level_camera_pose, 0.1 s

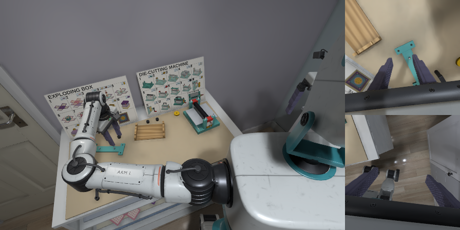R 511 528 499, 0 100 0, 100 0 -1, 128. L -323 697 515, 1 100 0, -33 1 -94, 53. Base. Camera 784, -4 73 69, 100 6 0
R628632375500600500600500499128 L419674379501600500467501406053 B500500500

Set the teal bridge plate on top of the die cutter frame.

L411676377500600500482500402053
